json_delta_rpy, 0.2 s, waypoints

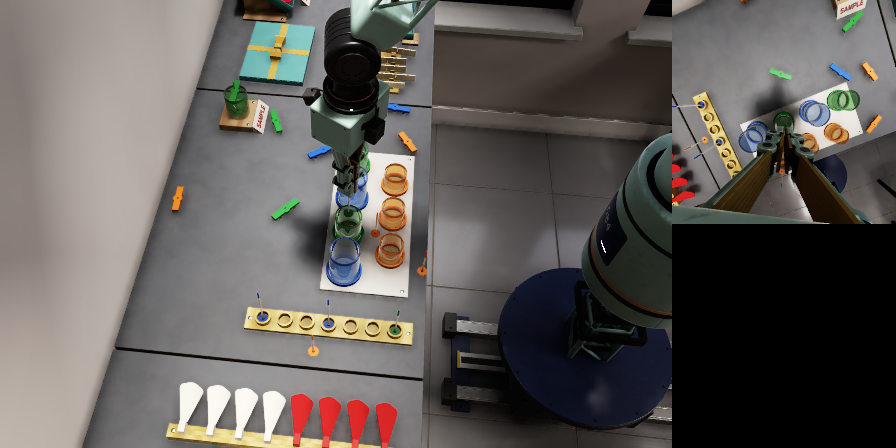R 701 64 1001, 0 0 -100, -50 -87 0, 1. Base. Camera 650 799 1979, 5 -55 -84, -99 -10 0

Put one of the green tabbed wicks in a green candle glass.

{"arm": {"position": {"x": 0.0, "y": 0.0, "z": -9.0}, "rotation": {"roll": 0.0, "pitch": 0.1, "yaw": 0.0}, "grip": 0.00}, "base": {"forward": -0.1, "left": 0.0, "turn_left": 0.0}}
